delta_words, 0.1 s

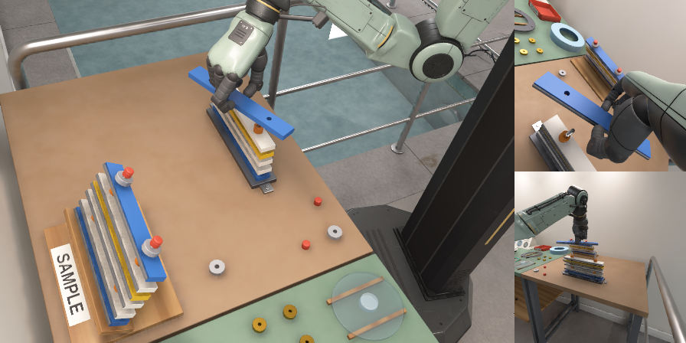R 19 625 717, 0 100 -1, -66 -1 -75, 16, tips 22 31 129, 23 80 130, 8 53 76, -14 51 68. Base. Camera 812, 7 75 66, 100 -9 0

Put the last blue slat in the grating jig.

R right 8 up 3 away 49 tipaway 1 cw 15 close 15t501504498i501495498m500500500r500500500
